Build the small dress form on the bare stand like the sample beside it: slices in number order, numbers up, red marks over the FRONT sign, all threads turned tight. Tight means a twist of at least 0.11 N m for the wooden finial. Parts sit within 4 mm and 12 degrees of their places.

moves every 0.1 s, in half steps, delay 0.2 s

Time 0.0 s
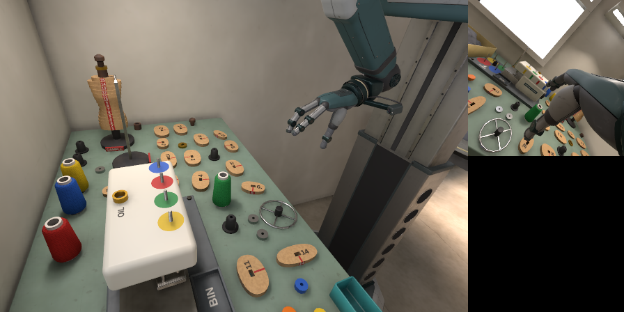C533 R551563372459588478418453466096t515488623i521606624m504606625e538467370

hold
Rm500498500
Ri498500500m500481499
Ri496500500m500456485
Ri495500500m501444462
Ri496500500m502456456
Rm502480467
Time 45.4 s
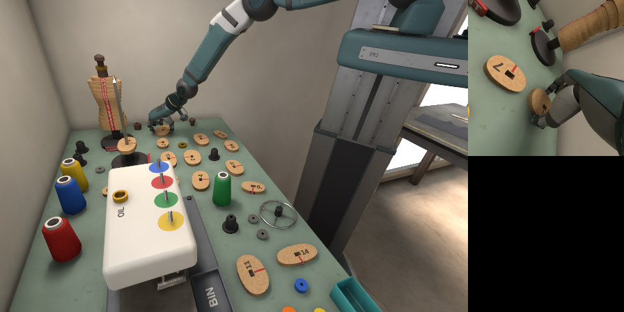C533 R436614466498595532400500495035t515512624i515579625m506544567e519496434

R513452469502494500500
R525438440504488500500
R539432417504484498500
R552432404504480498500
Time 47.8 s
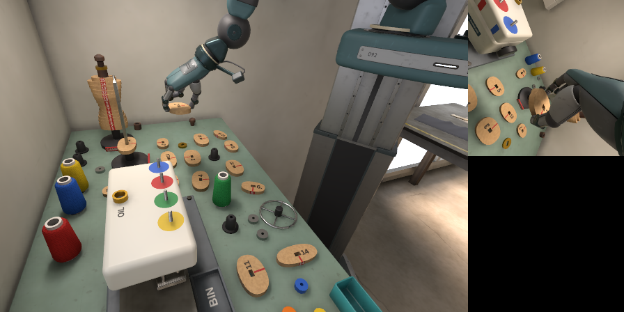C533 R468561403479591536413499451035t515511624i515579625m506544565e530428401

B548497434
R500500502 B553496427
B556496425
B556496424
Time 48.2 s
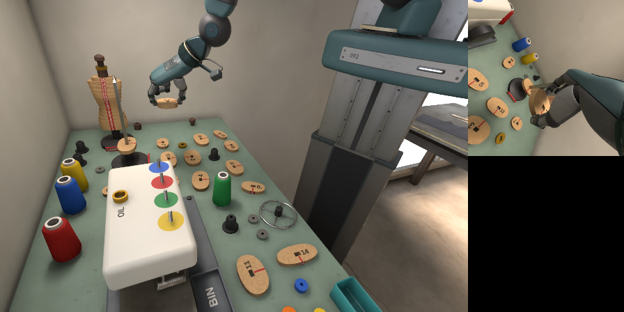C533 R457561412486591539406499467035t515511624i515579625m506544565e519428400

B554496426
B551497431
B546497439
B539498447
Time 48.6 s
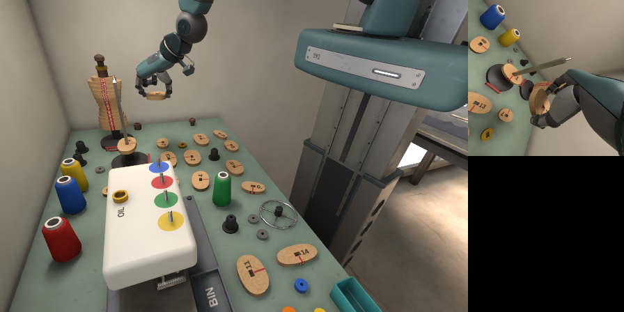C533 R445561427495591541401500489035t515511624i515579625m506544565e503428401

B530498459
R502500500 B520499473
B510499487
R502498498
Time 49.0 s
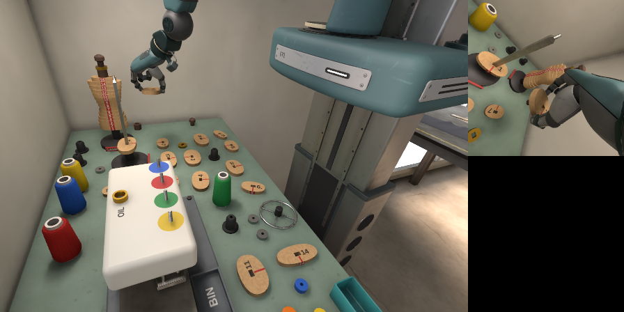C533 R439561437501591541400500503035t515511624i515579625m506544565e492428404

hold
hold
hold
hold
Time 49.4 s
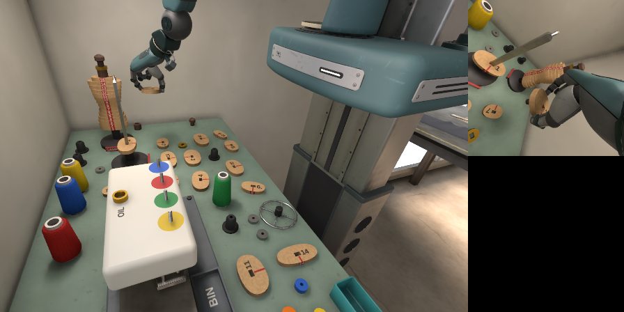C533 R439561438501591541400499504035t515511624i515579625m506544565e490428404

hold
R492478479502494500500 B500500500
R484454456504486500500
R475430436506480500500
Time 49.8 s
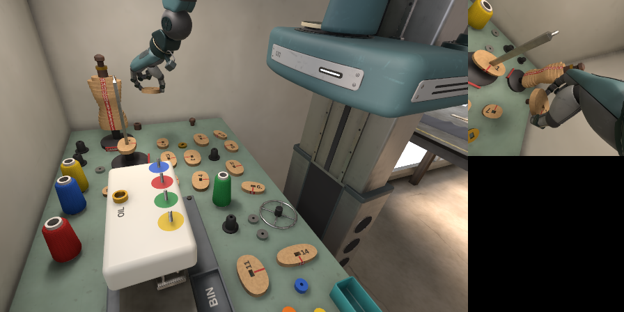C533 R439561438501591541400499504035t515511624i515579625m506544565e490428404

R472414421506476500500
R465412411508472501500
R461422409508470501500
R461446414506472500500
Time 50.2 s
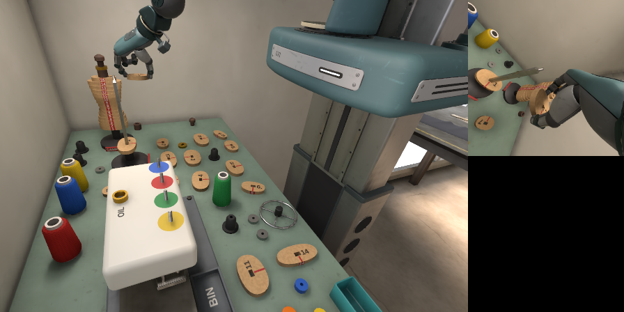C533 R433545424494589545401499488035t515511624i515579625m506544565e496418394

R466468431504478500500
R479486458502488500500
hold
hold
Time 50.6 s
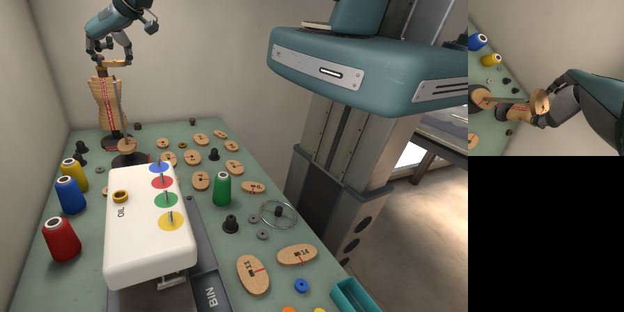C533 R425535409485587547404500471035t515511624i515579625m506544565e501411384

hold
hold
R496516500498500500500
R492532499496502500500
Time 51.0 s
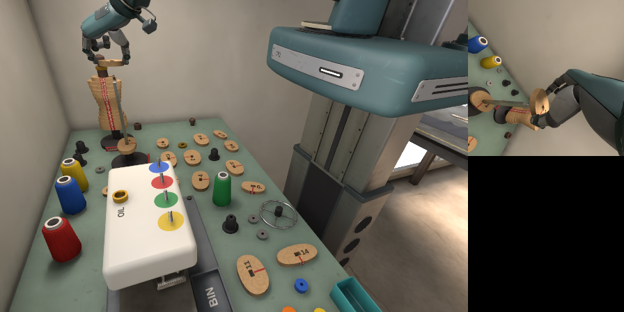C533 R425535408485587547405500470035t515511624i515579625m506544565e501411383

R492536501
R496528500
R500524500500500500500
R502522500
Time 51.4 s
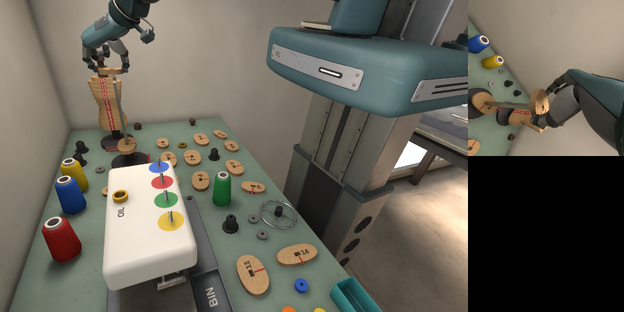C533 R424541408486588546404500471035t515511624i515579625m506544565e497414384

R502524500
R500524498
R500526498
R500532496
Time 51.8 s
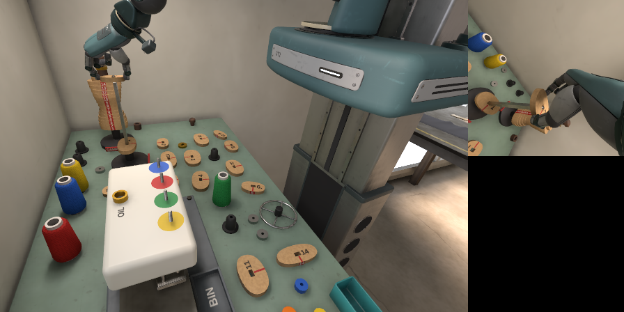C533 R424546408486588546404500471035t515511624i515579625m506544565e493417385

R500554498
R500578498
R500598500
R500606498
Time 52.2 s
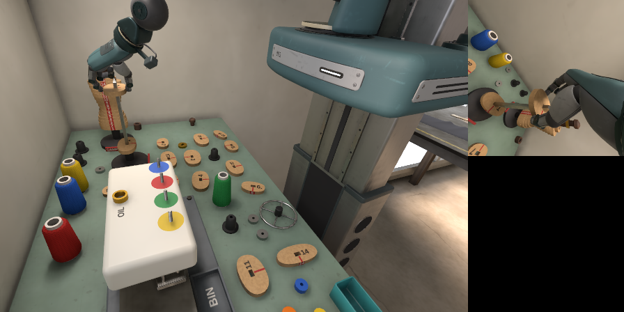C533 R424555407486588546404500471035t515511624i515579625m506544565e488423387

R500610498
R500608498
R500600498
R500588498
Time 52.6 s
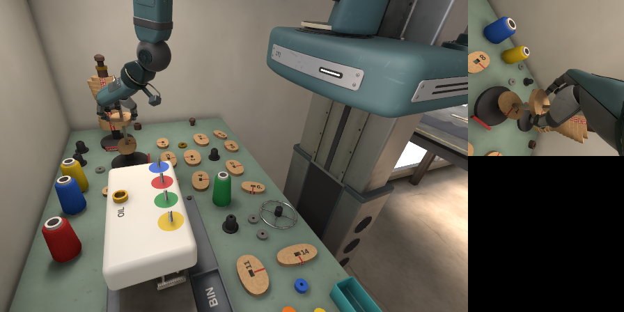C533 R424578407486588546404500471035t515511624i515579625m506544565e475440390

R500564498t502508500m500501499
R500538498t501506500i500495500m500501500
R500516498t500502500i500498500
Rt499499500i500501500m500499501
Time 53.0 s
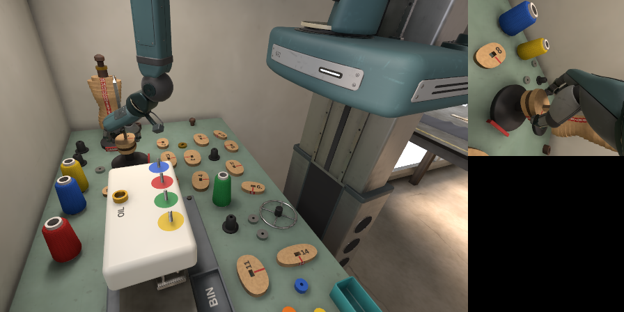C533 R424594407486588546404500471035t515511624i515579625m506544564e469458392

Rt499497500i500503500m500499500
Rt500495500i500505500
Rt500493500i500508500m500500504
Rt500497500i500506500m500500506
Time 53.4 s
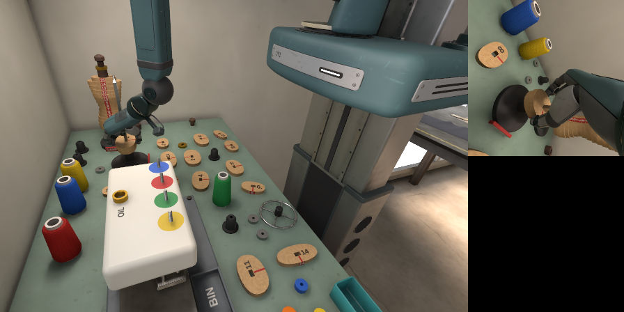C533 R424595407486588546404499471038t515509625i515581625m506544565e468460392

Rm500500506
Rm500500505
Rm500500504
hold
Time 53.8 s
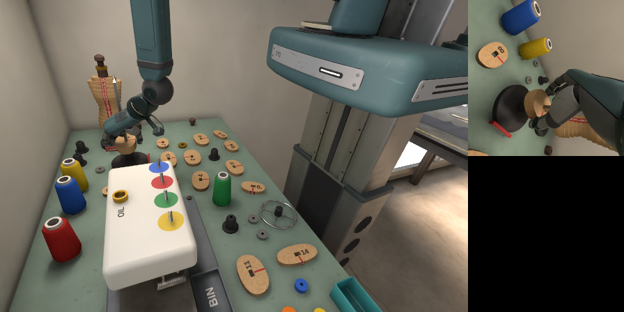C533 R424595407486588546404499471046t515505625i515588625m506543571e468460392

hold
R511482491494504500500
R524468482486510497500
R544468484470530496500
R561478491456550492500
